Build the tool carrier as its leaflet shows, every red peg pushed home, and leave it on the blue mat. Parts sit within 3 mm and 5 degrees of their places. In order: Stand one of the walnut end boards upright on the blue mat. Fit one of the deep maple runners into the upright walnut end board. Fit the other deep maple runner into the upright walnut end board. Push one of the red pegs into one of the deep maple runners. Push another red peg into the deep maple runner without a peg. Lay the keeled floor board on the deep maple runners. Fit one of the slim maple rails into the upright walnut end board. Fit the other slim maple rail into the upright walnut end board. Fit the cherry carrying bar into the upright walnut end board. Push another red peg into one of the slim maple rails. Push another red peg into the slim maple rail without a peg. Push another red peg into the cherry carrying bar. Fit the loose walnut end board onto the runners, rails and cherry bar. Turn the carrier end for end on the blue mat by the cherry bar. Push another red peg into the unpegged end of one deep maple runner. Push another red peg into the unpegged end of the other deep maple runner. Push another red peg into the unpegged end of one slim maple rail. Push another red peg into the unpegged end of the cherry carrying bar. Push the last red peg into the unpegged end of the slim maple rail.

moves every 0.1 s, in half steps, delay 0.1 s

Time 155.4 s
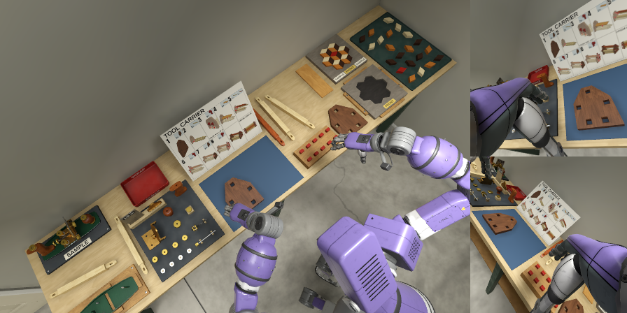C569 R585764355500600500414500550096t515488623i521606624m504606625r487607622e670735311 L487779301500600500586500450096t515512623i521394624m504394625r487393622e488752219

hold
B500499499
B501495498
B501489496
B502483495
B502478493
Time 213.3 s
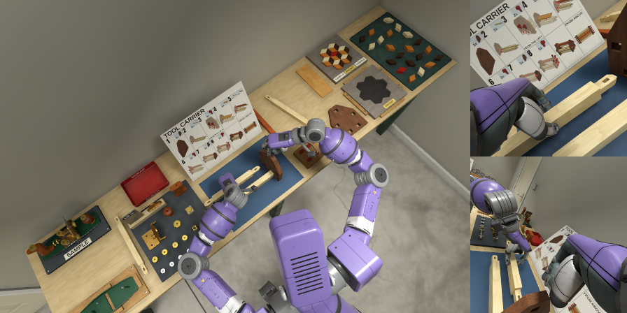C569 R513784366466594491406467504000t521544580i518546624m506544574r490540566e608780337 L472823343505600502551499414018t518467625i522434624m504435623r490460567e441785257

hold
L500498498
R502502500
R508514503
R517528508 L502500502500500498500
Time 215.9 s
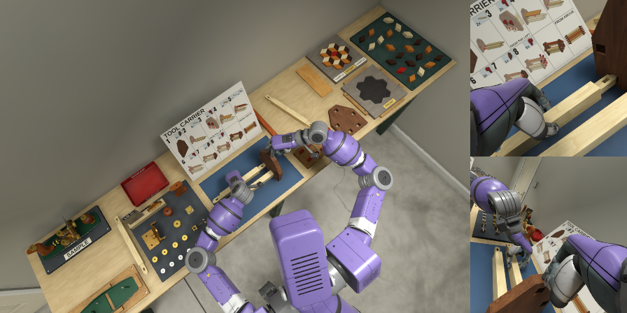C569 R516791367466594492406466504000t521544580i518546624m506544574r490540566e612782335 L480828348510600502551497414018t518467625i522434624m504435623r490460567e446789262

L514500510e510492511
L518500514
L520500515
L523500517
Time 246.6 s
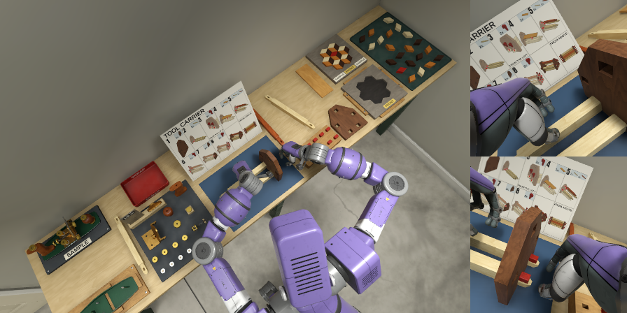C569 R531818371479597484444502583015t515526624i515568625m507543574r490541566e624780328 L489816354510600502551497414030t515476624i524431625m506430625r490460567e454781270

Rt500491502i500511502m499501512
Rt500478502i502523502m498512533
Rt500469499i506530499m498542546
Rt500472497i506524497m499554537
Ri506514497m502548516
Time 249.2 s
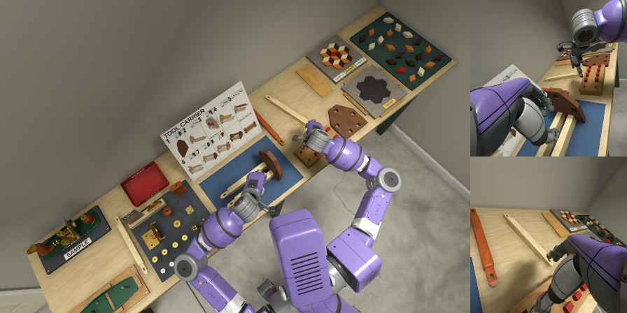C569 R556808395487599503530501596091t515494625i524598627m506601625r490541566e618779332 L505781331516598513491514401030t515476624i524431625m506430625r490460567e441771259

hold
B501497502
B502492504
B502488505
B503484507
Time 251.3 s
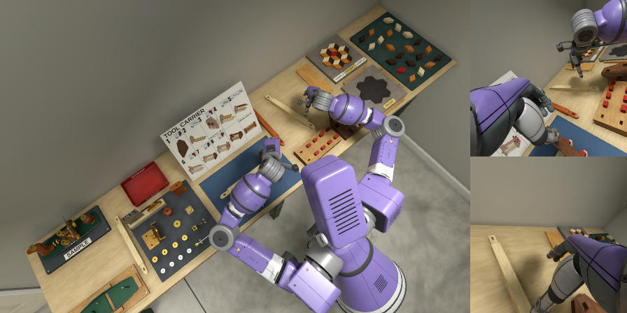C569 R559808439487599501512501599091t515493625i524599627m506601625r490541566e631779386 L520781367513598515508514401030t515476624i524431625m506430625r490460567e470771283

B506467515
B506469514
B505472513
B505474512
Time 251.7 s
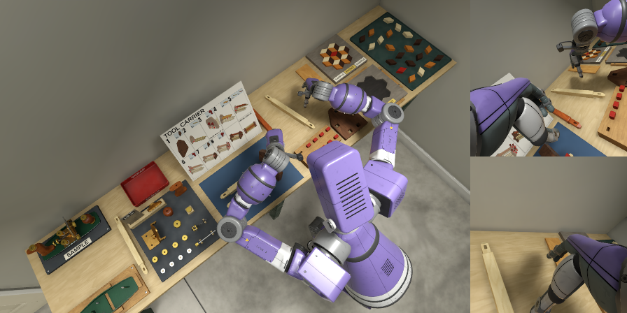C569 R559808448487599500508501600091t515493625i524599627m506601625r490541566e633779400 L523781375513598516512514402030t515476624i524431625m506430625r490460567e477771291

B504479509
B504482508
B503485507
B502489505
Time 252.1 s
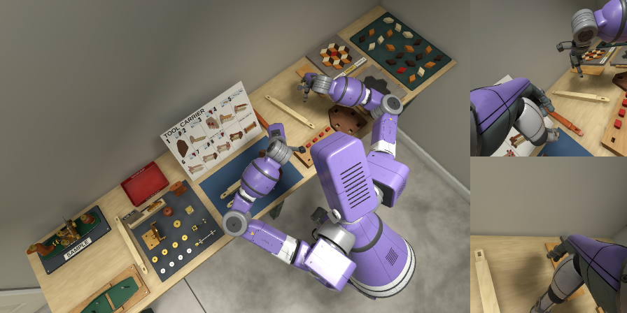C569 R558808456487599500505501600091t515493625i524599627m506601625r490541566e634779410 L525781382512598516515514402030t515476624i524431625m506430625r490460567e481771295

B501494503
hold
hold
hold
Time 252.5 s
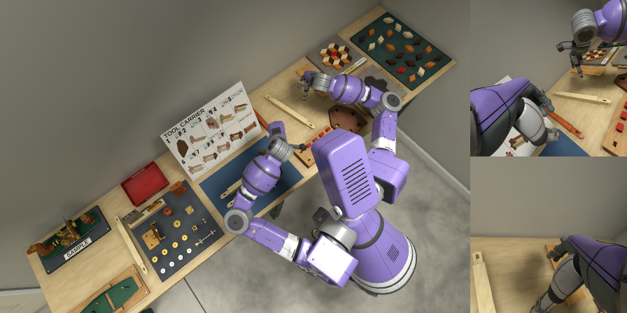C569 R558808458487599500504501600091t515493625i524599627m506601625r490541566e634779413 L525781383512598516516514402030t515476624i524431625m506430625r490460567e482771297

hold
R503502504500502500500
R508504513500510498500
R516508526497522496500
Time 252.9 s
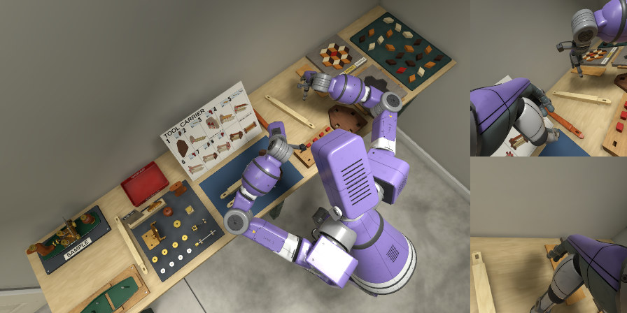C569 R558808458487599500504501600091t515493625i524599627m506601625r490541566e634779413 L525781383512598516516514402030t515476624i524431625m506430625r490460567e482771297

R524514543497536496500
R532520556497546494500
R539522565497554492500
R540522569497558490500
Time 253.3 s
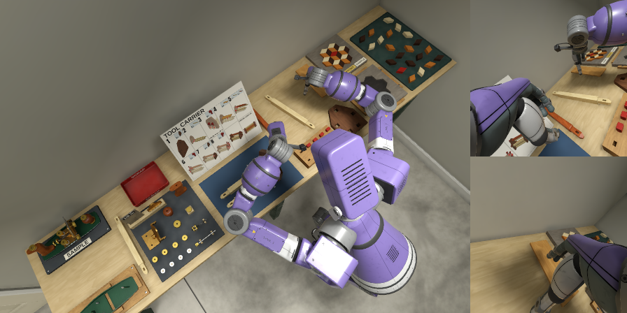C569 R564811468491600501532503595091t515493625i524599627m506601625r490541566e630781414 L525781383512598516516514402030t515476624i524431625m506430625r490460567e482771297

R540522569497558490500
R540524571499558492500
R540528569499556492500
R535532560499548492500
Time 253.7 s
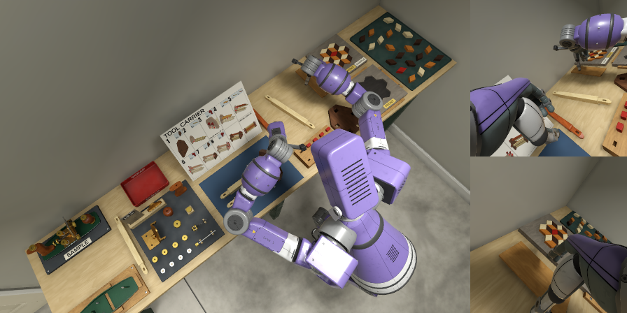C569 R573816482496600500567502574091t515493625i524599627m506601625r490541566e617782416 L525781383512598516516514402030t515476624i524431625m506430625r490460567e482771297

R524540539499532494500
R511542519502516498500
R505528507
hold
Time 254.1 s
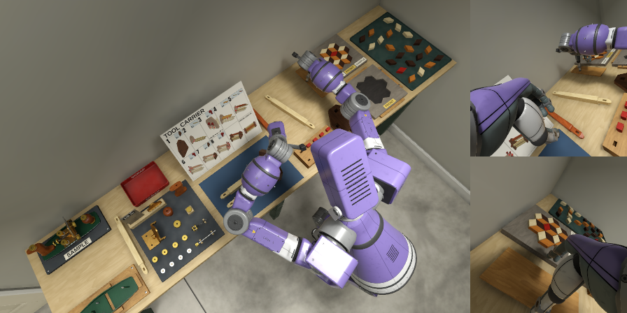C569 R577823489500600499581501559091t515493625i524599627m506601625r490541566e605783416 L525781383512598516516514402030t515476624i524431625m506430625r490460567e482771297

hold
hold
R499512492
R500524486e516508502
R500530488
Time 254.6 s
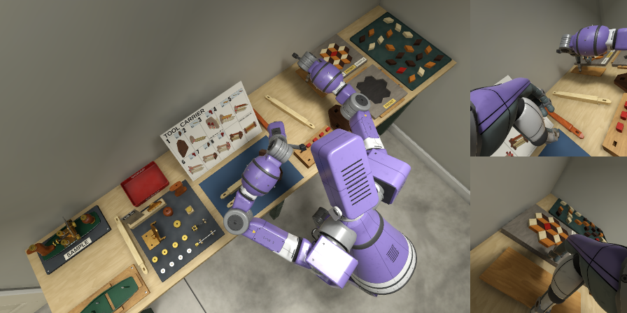C569 R577825489500600500581500559091t515493625i524599627m506601625r490541566e605784416 L525781383512598516516514402030t515476624i524431625m506430625r490460567e482771297

R501528494
R499526496
R500520500
R500514500
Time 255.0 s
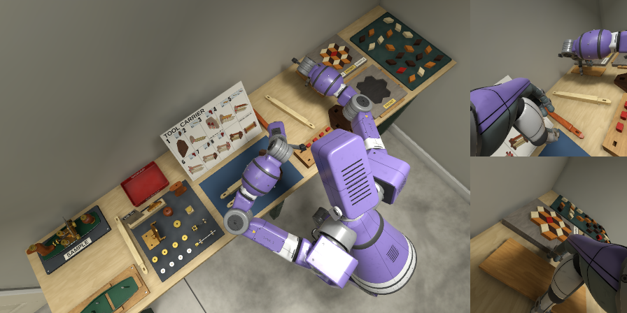C569 R577831487500600500581500559091t515493625i524599627m506601625r490541566e608786416 L525781383512598516516514402030t515476624i524431625m506430625r490460567e482771297

hold
hold
hold
Rt502509500i498506498m498486500
Rt503520502i498492502
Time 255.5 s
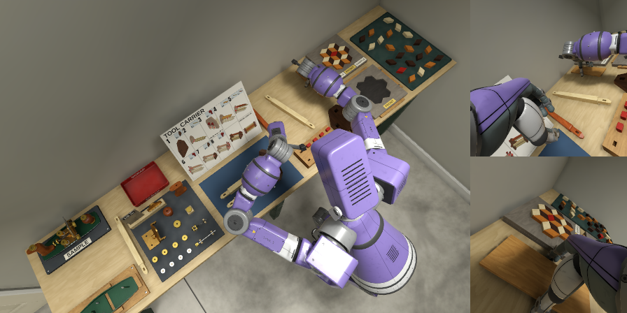C569 R577833487499600500581500559091t515493625i524599627m506601625r490541566e608787415 L525781383512598516516514402030t515476624i524431625m506430625r490460567e482771297

Rt504530502i501485503m497492503
Rt503532498i502485502m499486498
Rt502533497i503485502m499486498
Rt501532497i504485502
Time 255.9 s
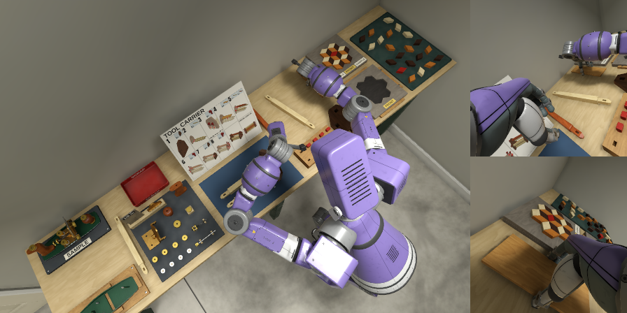C569 R577832487499600500581500559071t518507627i524594628m503592627r490541566e608787415 L525781383512598516516514402030t515476624i524431625m506430625r490460567e482771297

hold
Ri503485502m500486499
hold
Rt500533497
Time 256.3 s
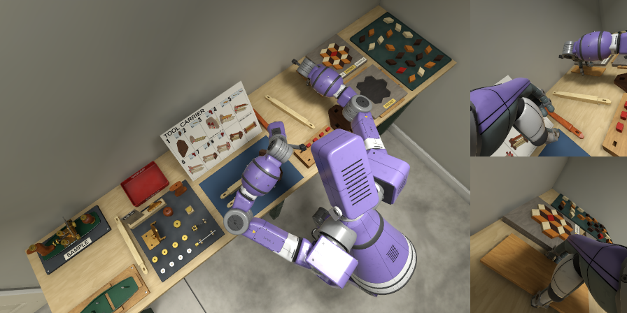C569 R577832487499600500581500559071t518507627i527593628m503592626r490541566e608787416 L525781383512598516516514402030t515476624i524431625m506430625r490460567e482771297

hold
hold
R497476496 L483494482500496500500
R492452489 L464486463500490500500
R477432463 L443476439500484500500
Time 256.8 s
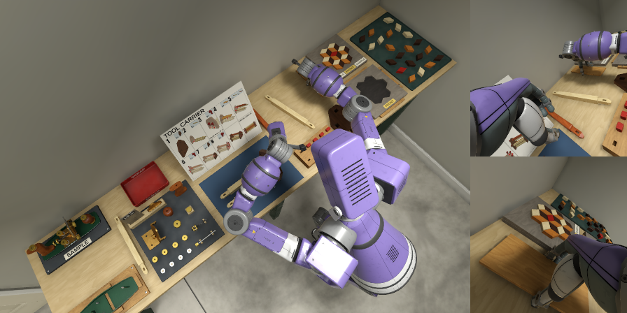C569 R577832487499600500581500559071t518506627i528593628m503592626r490541566e608787416 L525781383512598516516514402030t515476624i524431625m506430625r490460567e482771296

R461430435 L433470425500482500500
R455438426e509470505 L433470425500482500500
R457448427e511438507 L438472432500482500500
R460454431e505416505 L440474436498484500500
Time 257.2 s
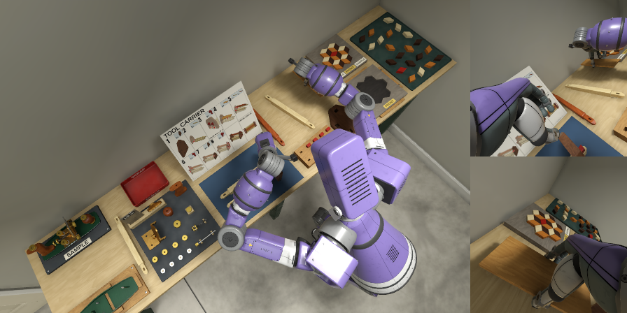C569 R571819478499600501581500559071t517506627i529592628m503592626r490541566e610783416 L513776370510598518527515405030t515476624i524431625m506430625r490460567e477770282

R457450421e500404500 L434472431498482500500
R452444414 L427470423500480500500
R444440405498498500500e478404487 L421468414500478500500
R444442401498494498500e471404480 L419468410500478500500
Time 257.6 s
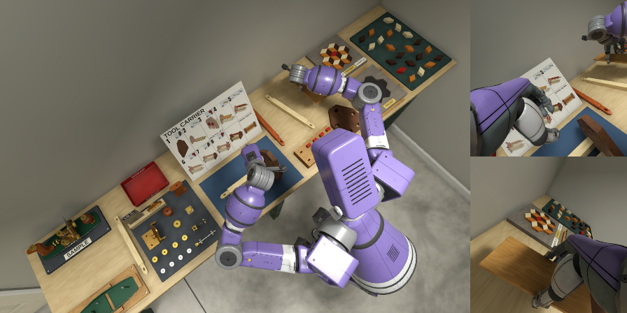C569 R561807460499600501581500559071t517506627i529592628m503592626r490541566e610765416 L497769354507598520541515410030t515476624i524431625m506430625r490460567e474768267

R441444397500486500500e471418478 L417464411500478500500
R439448396500478500500e469434478 L417462411500476500500
R437456396500470500500e465448479 L421466414498478500500
R435460394500464500500e462454477 L426468420498480500500
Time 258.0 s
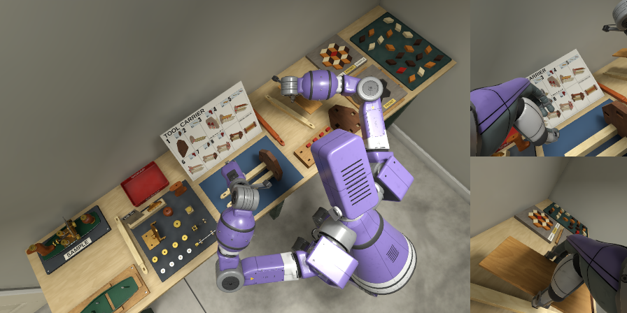C569 R549796439500600502575499566071t517506627i529592628m503592626r490541566e604748412 L480762335504598521555515418030t515476624i524431625m506430625r490460567e475767250

R432462390502460500500e456462476 L438474432500482500500
R434462392502460500500e452464474 L457482452500486500500
R434462390502460500500e447466471 L474490473
R434464392502460502500e445466465 L491496491
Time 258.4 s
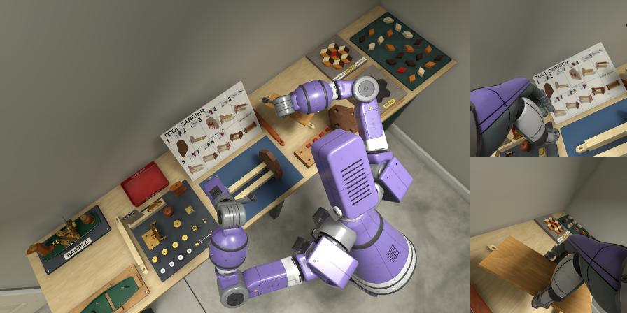C569 R536788417500600503554497584071t517506627i529592628m503592626r490541566e596740407 L467757321502598521565515426030t515476624i524431625m506430625r490460567e478766239

R432466392502460502500e442466460
R435466394502458502500e444468457
R433472394502456500500e443474455
R428482393502450502500e441480454
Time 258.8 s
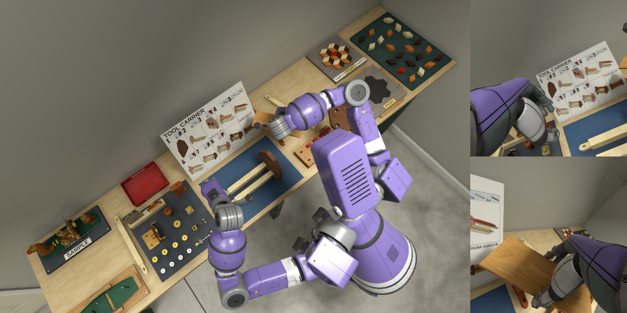C569 R522781395498600505528495596071t517506627i529592628m503592626r490541566e584733399 L466756320502598521566514426030t515476624i524431625m506430625r490460567e478766239

R424492394503446504500e443486455
R425500395503442504500e446494459
R423510400503440504500e448502461 L500500500
R422516402501440504500e450508463
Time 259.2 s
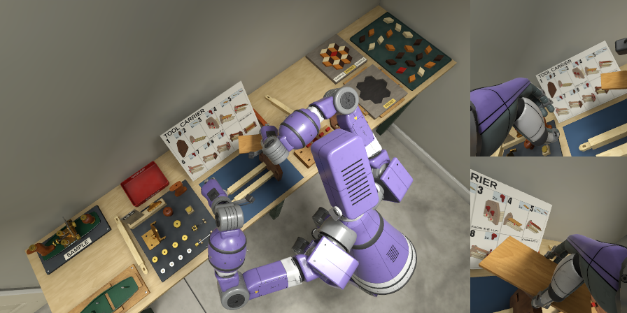C569 R509779376495600506495493600071t517506627i529592628m503592626r490541566e572730390 L466756320502598521566514426030t515476624i524431625m506430625r490460567e478766239

R424532402501438504500e451518469
R433548409503440506500e454526476
R461580439503456504500e465538495
R489608467501474504500e473548510
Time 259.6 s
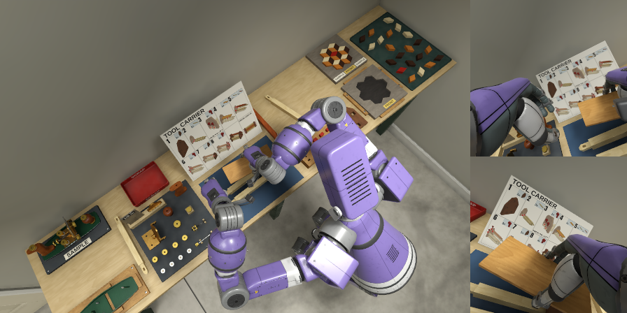C569 R491785353490599505450491586071t517506627i529592628m503592626r490541566e561733383 L466756320502598521566514426030t515476624i524431625m506430625r490460567e478766239

R511620492498488502500e480552517
R521620503e484550518
R517596506
R508570503
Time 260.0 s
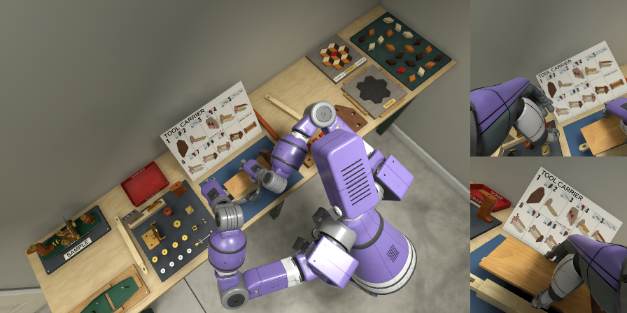C569 R492808349488599504439490579071t517506627i529592628m503592626r490541566e556743385 L466756320502598521566514426030t515476624i524431625m506430625r490460567e478766239

R502538500
hold
R500502500
hold
